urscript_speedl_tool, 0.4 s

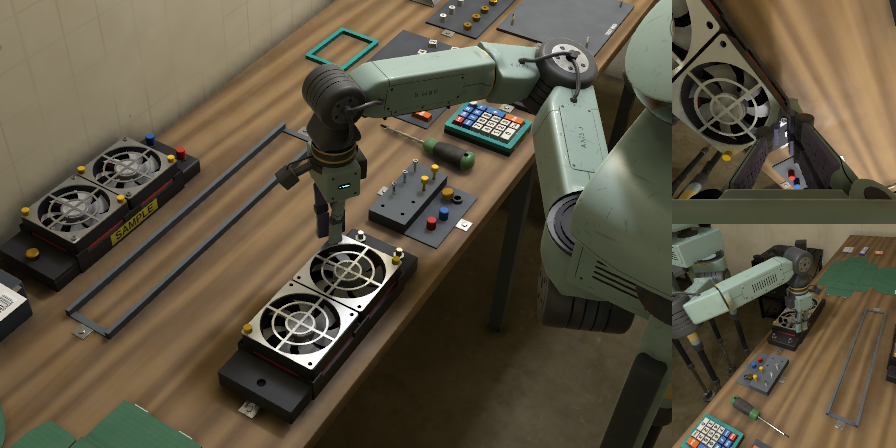R 0 946 1000, 0 100 0, -37 0 93, 7. Base. Camera 1025, 0 68 73, 100 -1 0

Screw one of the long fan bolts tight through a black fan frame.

speedl(in_tool([-0.006, 0.011, 0.000, 0.00, 0.01, 1.93]), a=5)
rq_move(255)
set_base([0.000, 0.000, 0.000])
